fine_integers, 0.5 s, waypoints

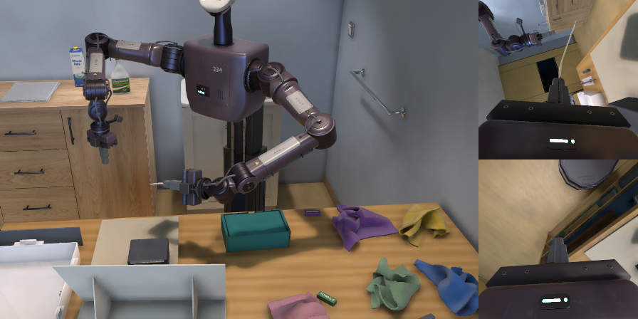R 417 -302 162, 0 1 -100, 1 100 1, 0. L 497 76 223, 10 -98 -16, 33 19 -93, 0. Base. Camera 1545 1013 1067, -74 -47 -48, -54 84 1
41697,-30248,16196,-82,-31379,-83,0,49748,7602,22313,2746,21774,-18171,0,0,0,0

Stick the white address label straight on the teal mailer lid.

41743,-30214,16200,-67,-31421,-137,20,48904,7065,22513,2764,21779,-18201,0,-1,0,-1
